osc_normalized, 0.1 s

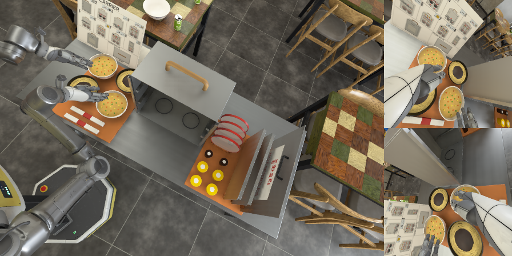R 565 217 240, 55 75 -37, 39 -62 -68, 40, tips 30 104 101, 29 155 104, 5 166 110, -19 157 105. L 578 268 238, 18 -91 -37, -62 -40 68, 38, tips 30 -104 101, 28 -152 109, 5 -165 110, -19 -156 105. Base. Camera 482 -392 1077, 34 14 -93, 73 -66 17

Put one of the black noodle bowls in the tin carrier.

[0.002, 0.000, -0.001, 0.000, 0.000, 0.000, 0.23, 0.000, 0.000, 0.000, 0.000, 0.000, 0.000, 0.000, 0.000, 0.000, 0.000, 0.000, 0.000, 0.002, 0.000, -0.001, 0.000, 0.000, 0.000, 0.27, 0.000, 0.000, 0.000, 0.000, 0.000, 0.000, 0.000, 0.000, 0.000, 0.000, 0.000, 0.000, 0.015, 0.093, -0.038]
